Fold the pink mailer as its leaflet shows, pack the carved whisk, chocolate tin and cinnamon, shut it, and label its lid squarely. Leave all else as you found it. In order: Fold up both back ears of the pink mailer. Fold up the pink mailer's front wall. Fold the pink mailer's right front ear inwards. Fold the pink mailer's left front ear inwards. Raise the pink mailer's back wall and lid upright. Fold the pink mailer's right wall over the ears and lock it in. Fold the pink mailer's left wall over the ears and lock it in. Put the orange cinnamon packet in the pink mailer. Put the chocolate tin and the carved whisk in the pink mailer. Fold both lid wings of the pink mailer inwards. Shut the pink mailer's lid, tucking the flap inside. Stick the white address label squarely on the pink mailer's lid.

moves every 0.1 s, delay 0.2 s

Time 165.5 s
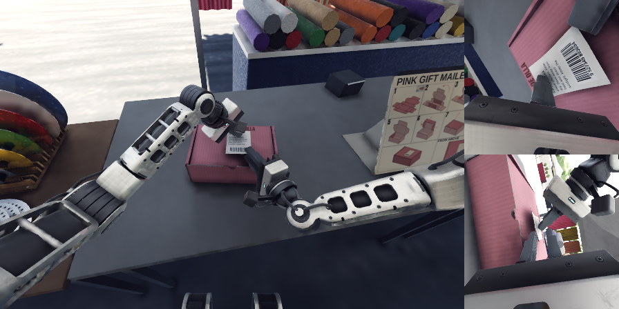C550 R511598335452510587500401511030e598556290 L505604360545581538436559451000e436581286 E500550

R543480482500491500500e549465460 L500486499
R535487489500491500500e538471464 L500485499
R515495495
hold
hold
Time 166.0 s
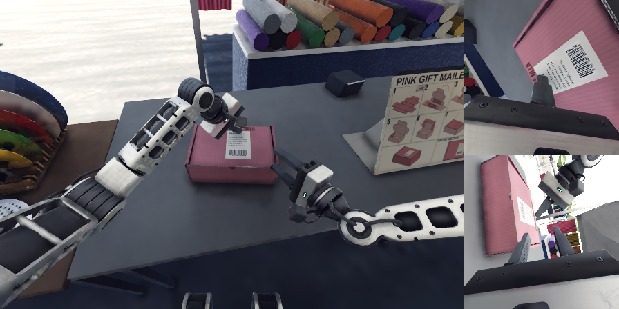C550 R527590325444510582499401511046e616545275 L505599360545581538436559450000e436579287 E500550

hold
hold
R522492496500495501515 L499501484
R543484491500489501524 L499502469
R547484487500489500500e531476429 L500509473
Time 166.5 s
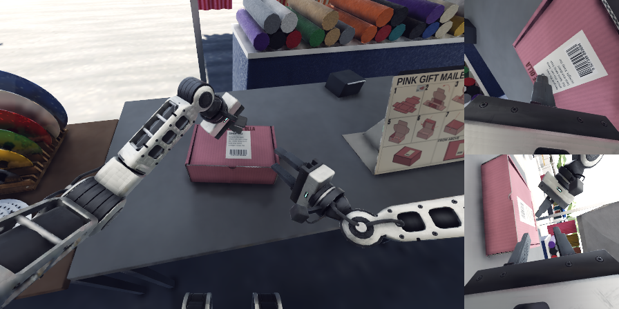C550 R527590325443510581499401511046e617544274 L505599359545581538436559450000e436579287 E500550

R537488489500491499500 L500517489
R522495495 L500515499
R508498499500498500500 L499505501
L500494500
L499485498
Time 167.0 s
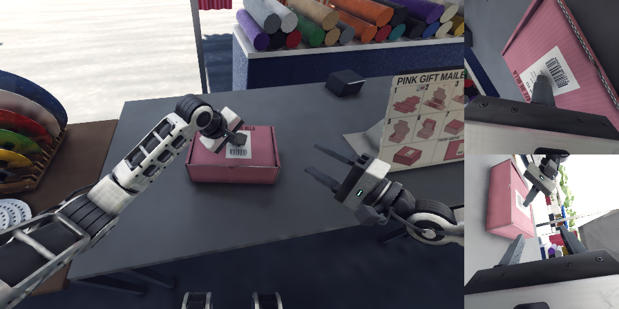C550 R546584321432510572497401511070e629534247 L505604351545581538436559451000e433584281 E500550

L499484487e499501497
R500499500 L499491475
L500501476
L500509485
L500514494
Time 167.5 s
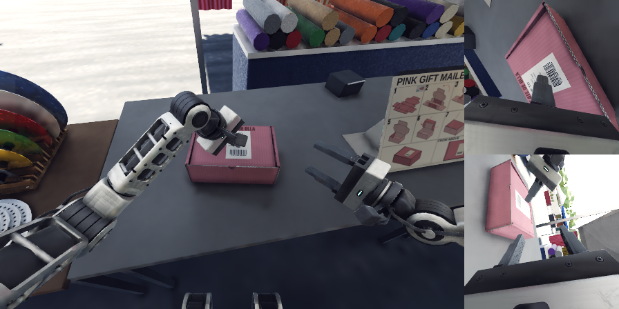C550 R546584321431510572497401511070e629534247 L504599344545581538436559450000e432585280 E500550

L500515499
L500510500
L500503500
L499490499
L497476499500500500525
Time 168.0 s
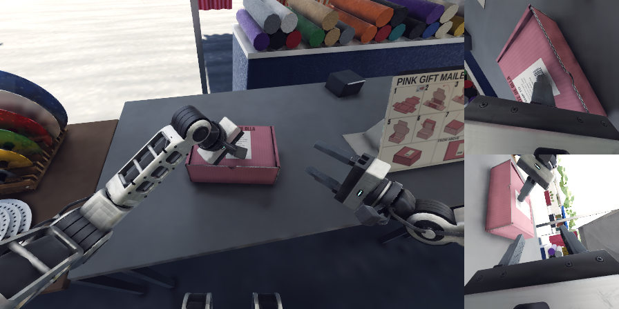C550 R546584321431510572497401511070e629534247 L505604341545581538436559451000e430588276 E500550

L483468499
L466468497500500500540e480492502
L454470496500500500528e472492497
L450472496500500500521e468491495
L456477496
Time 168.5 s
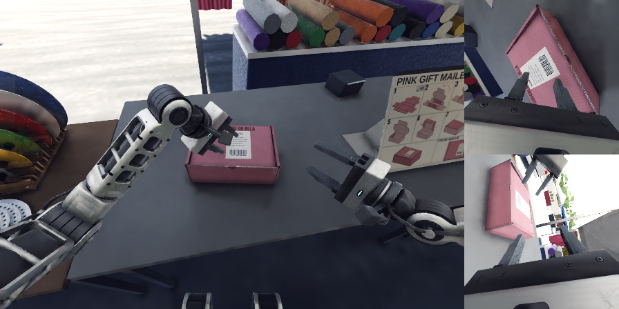C550 R546584321431510572497401511070e629534247 L495591340545581538436559451053e425585278 E500550

L465482497
L480489498
hold
hold
hold
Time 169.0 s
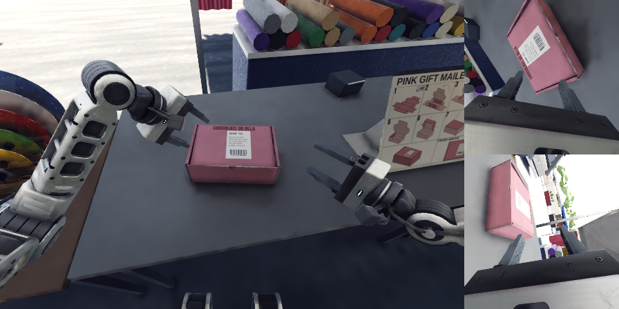C550 R546584321431510572497401511070e629534247 L477582338545581538436559451070e412581275 E500550

hold
hold
hold
hold
hold
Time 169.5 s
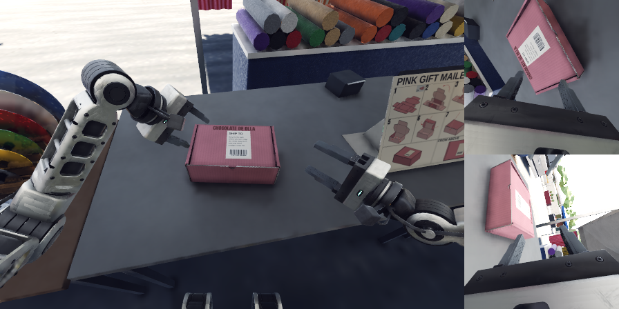C550 R546584321431510572497401511070e629534247 L477582338545581538436559450070e412581275 E500550

hold
hold
hold
hold
hold
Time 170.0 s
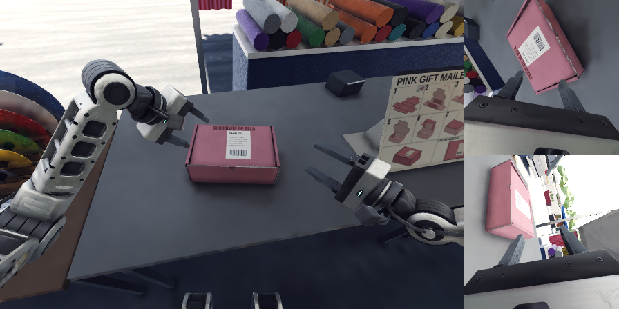C550 R546584321431510572497401511070e629534247 L477582338545581538436559450070e412581275 E500550

done
